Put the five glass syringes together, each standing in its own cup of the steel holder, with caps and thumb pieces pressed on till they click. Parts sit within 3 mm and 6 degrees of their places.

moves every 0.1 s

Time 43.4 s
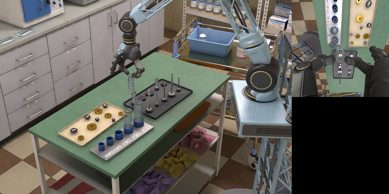C532 R478743697500600501425500566024t500474659i530596676m500521661r470595676e572608676

R477493449
R477495450
R479504453
R481514457
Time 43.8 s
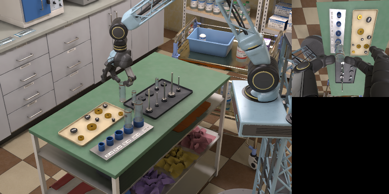C532 R469743676500600501424500566024t500474659i530595676m500521661r470595676e566609669

R485525466
R488533476e477515498
R493538486
R497540493
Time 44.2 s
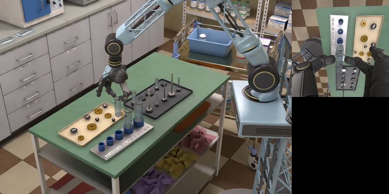C532 R464758666500600500424500566024t500474659i530595676m500521661r470595676e556616667

R499539497
R500536499
R500528501
R501520501
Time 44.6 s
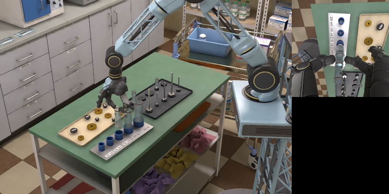C532 R464772666500600500424500565024t500474659i530595676m500521661r470595676e548622667

R501514501
R501510500
R500506500
hold
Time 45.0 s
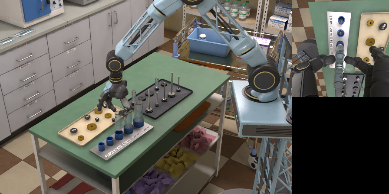C532 R464776666500600500424500565024t500474659i530595676m500521661r470595676e546624667

hold
hold
R500506500
R499513500
R499514500
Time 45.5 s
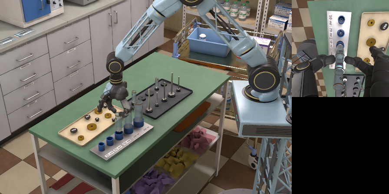C532 R464778666500600500424500565024t500474659i530595676m500521661r470595676e544626667

R500511500
R501511500
R500512500
R499513500
